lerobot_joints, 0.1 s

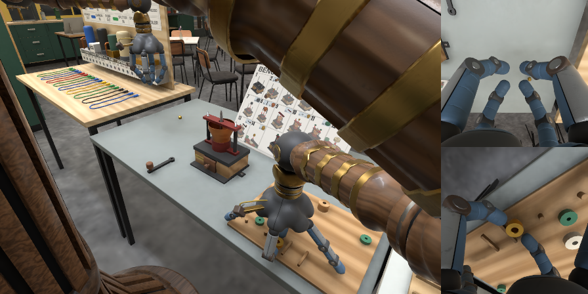R joints 95 67 -139 129 40 -73 42, 330 -352 802, 0 0 -100, 98 18 0, 39, tips 0 -29 163, 146 0 158, 0 30 163, -146 0 158. L joints 81 82 -101 127 77 -87 3, 500 390 1049, 0 0 -100, -71 71 0, 31, tips 0 25 179, 25 0 179, 0 -25 179, -25 0 178. Torso joints 460. Base. Camera -72 -517 1343, 64 57 -52, 67 -74 0
{"right_j1.pos": 94.9, "right_j2.pos": 67.5, "right_j3.pos": -138.6, "right_j4.pos": 129.3, "right_j5.pos": 39.6, "right_j6.pos": -72.7, "right_j7.pos": 42.5, "right_grip.pos": 20, "right_thumb_x.pos": 0.0, "right_thumb_y.pos": -29.3, "right_thumb_z.pos": 162.6, "right_index_x.pos": 145.5, "right_index_y.pos": 0.1, "right_index_z.pos": 157.7, "right_middle_x.pos": 0.0, "right_middle_y.pos": 29.8, "right_middle_z.pos": 162.6, "right_ring_x.pos": -145.8, "right_ring_y.pos": -0.3, "right_ring_z.pos": 157.7, "left_j1.pos": 80.5, "left_j2.pos": 81.8, "left_j3.pos": -100.6, "left_j4.pos": 127.5, "left_j5.pos": 77.0, "left_j6.pos": -86.6, "left_j7.pos": 3.0, "left_grip.pos": 16, "left_thumb_x.pos": 0.0, "left_thumb_y.pos": 25.3, "left_thumb_z.pos": 178.8, "left_index_x.pos": 24.7, "left_index_y.pos": -0.1, "left_index_z.pos": 178.8, "left_middle_x.pos": -0.1, "left_middle_y.pos": -25.1, "left_middle_z.pos": 178.7, "left_ring_x.pos": -24.7, "left_ring_y.pos": -0.1, "left_ring_z.pos": 178.5, "t1.pos": 460.0, "forward.pos": 0.0, "left.pos": 0.0, "turn_left.pos": 0.0}

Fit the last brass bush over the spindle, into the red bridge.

{"right_j1.pos": 94.9, "right_j2.pos": 67.5, "right_j3.pos": -138.6, "right_j4.pos": 129.3, "right_j5.pos": 39.6, "right_j6.pos": -72.7, "right_j7.pos": 42.5, "right_grip.pos": 15, "right_thumb_x.pos": 0.0, "right_thumb_y.pos": -24.4, "right_thumb_z.pos": 162.6, "right_index_x.pos": 145.6, "right_index_y.pos": 0.1, "right_index_z.pos": 157.7, "right_middle_x.pos": 0.0, "right_middle_y.pos": 24.8, "right_middle_z.pos": 162.6, "right_ring_x.pos": -146.0, "right_ring_y.pos": -0.3, "right_ring_z.pos": 158.0, "left_j1.pos": 80.5, "left_j2.pos": 81.8, "left_j3.pos": -100.6, "left_j4.pos": 127.5, "left_j5.pos": 77.0, "left_j6.pos": -86.6, "left_j7.pos": 3.0, "left_grip.pos": 16, "left_thumb_x.pos": 0.0, "left_thumb_y.pos": 25.5, "left_thumb_z.pos": 178.3, "left_index_x.pos": 24.9, "left_index_y.pos": -0.1, "left_index_z.pos": 178.9, "left_middle_x.pos": -0.1, "left_middle_y.pos": -25.5, "left_middle_z.pos": 178.9, "left_ring_x.pos": -25.0, "left_ring_y.pos": -0.1, "left_ring_z.pos": 178.6, "t1.pos": 460.1, "forward.pos": 0.0, "left.pos": -0.1, "turn_left.pos": 0.0}
